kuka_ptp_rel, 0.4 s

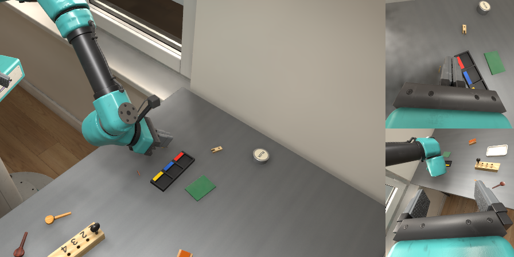R joints -25 3 146 45 -37 147, 432 -183 274, 88 10 -47, 0 -98 -21, 94. L joints -24 66 74 87 -60 119, 752 2 57, 68 49 -55, 59 -81 0, 0. Camera 937 -614 786, -12 68 -73, 97 24 6

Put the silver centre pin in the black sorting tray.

L: PTP_REL {A1 1.50, A2 -1.03, A3 1.29, A4 -9.04, A5 11.88, A6 -3.34}
L: GRIP(2.8)
